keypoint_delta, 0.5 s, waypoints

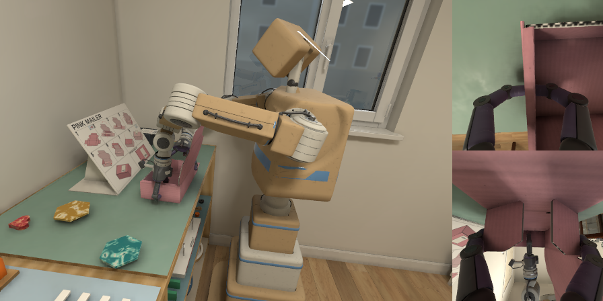R -185 475 937, -11 55 -83, 99 1 -12, 126, tips 0 -75 144, 0 88 136. L -205 503 727, -9 100 0, 12 1 99, 5, tips 0 14 126, 0 -9 127. Base. Camera 530, 3 37 93, 100 -8 0

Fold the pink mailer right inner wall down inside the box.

R500501499501501500501500501t500512504i500486506 L500499502499500496501500506t500485493i500527482 B500500500
